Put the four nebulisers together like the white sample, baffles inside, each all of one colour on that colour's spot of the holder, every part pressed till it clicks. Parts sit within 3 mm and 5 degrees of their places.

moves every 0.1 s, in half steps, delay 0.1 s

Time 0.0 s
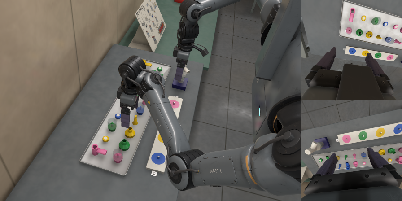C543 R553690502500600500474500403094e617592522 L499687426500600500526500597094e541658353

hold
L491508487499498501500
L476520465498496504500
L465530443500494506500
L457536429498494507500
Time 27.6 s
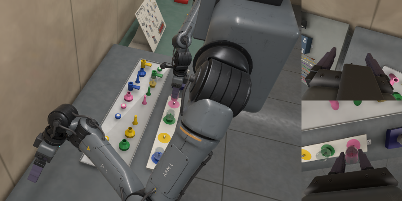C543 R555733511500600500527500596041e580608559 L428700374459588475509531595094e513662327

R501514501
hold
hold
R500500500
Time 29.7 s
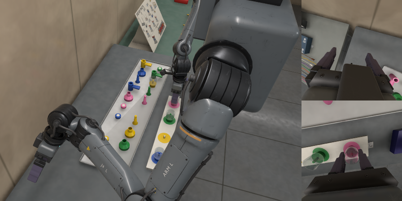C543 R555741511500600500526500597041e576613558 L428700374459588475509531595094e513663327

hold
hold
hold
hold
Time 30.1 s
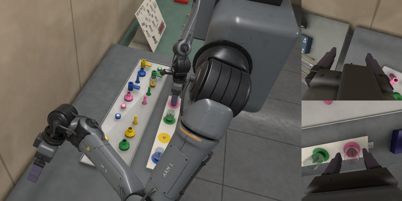C543 R555741511500600500526500597066e576613558 L428700374459588475509531595094e513662327

hold
R497472503
R495444507
R486426521
R471424537500502500500
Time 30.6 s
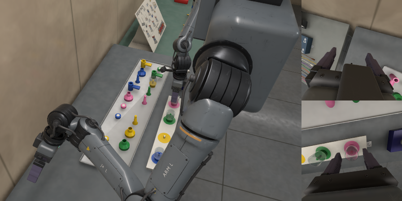C543 R554731513500600500526500597066e583606559 L428700374459588475509531595094e513662327

R456448556
R446478571500502500500
R441506578
R443526579500502500500
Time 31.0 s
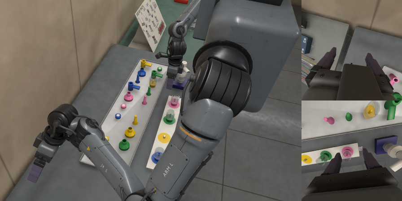C543 R545724525499600500528500596066e585601560 L428700374459588475509531595094e513662327

R443536577
R444536572500502500500
R452532563e455518498
R464528552501502499500e458512498
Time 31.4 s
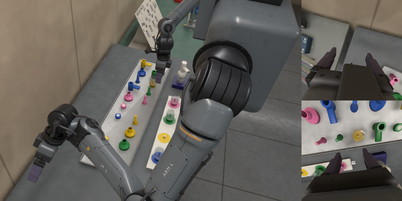C543 R532732543500600499529501596066e577605560 L428700374459588475509531595094e513663327

R474520534
R486516518
R497510508
R500502503
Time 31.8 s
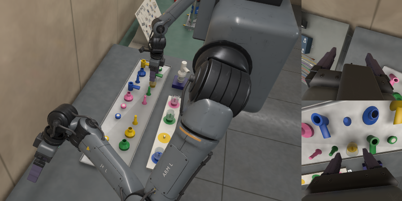C543 R528736548500600500530500596066e572607559 L428700374459588475509531595094e513663327

hold
hold
R499528501500500500460
R499550501500500500460
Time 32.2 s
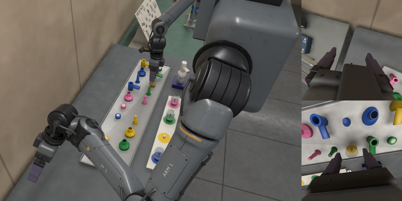C543 R528736549500600500530500596066e571608559 L428700374459588475509531595094e513663327

R500542497500500500460
R500520500
R500508503
R500502500500500500460
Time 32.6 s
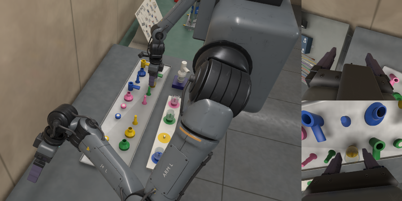C543 R527744549500600500530500596049e567611558 L428700374459588475509531595094e513663327

R501500499500500500460
R500500500500500500490
R500500500500500500490
R500500500500500500490
hold
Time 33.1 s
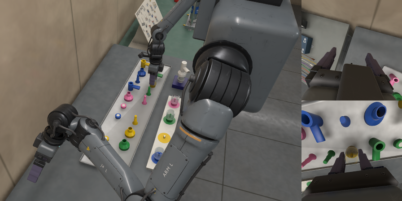C543 R528744549500600500530500596041e567611558 L428700374459588475509531595094e513663327

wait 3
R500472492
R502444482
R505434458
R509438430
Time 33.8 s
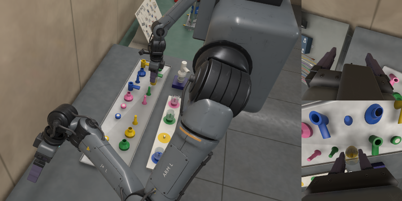C543 R528732542500600500530500595041e573606559 L428700374459588475509531595094e513663327

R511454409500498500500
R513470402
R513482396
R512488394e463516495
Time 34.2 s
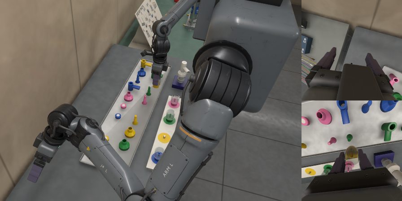C543 R531726523500600501529499596042e573606559 L428700374459588475509531595094e513663327

R512492394e451524491
R512494394500498500500e444532486
R515494395e439538480
R515494395e432542476
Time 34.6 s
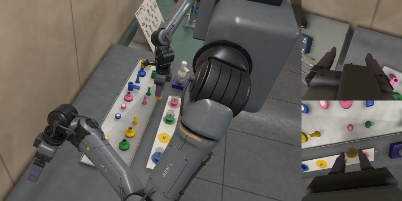C543 R534725500500600501528500596041e561613556 L428700374459588475509531595094e513662327

R515494395499498499500e422550462
R513496396e416554452
R513498396e411558438
R513504396
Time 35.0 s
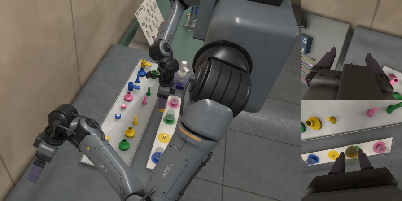C543 R537724474500600500527500596041e543625546 L428700374459588475509531595094e513663327

R512514397500498500500
R512526403
R511540425
R508546452
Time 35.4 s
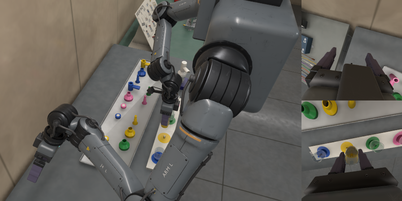C543 R539730456500600500526500596041e530639528 L428700374459588475509531595094e513663327

R504540478
R500526492
R500512500
hold
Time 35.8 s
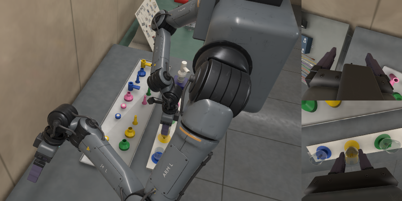C543 R540736453500600500526500596041e530642525 L428700374459588475509531595094e513663327

hold
R500500500
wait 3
R500500497
hold
hold
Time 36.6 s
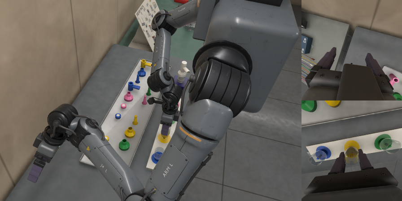C543 R540736453500600500526500596041e530642524 L428700374459588475509531595094e513663327

hold
R501506501
R501514501
R500516500
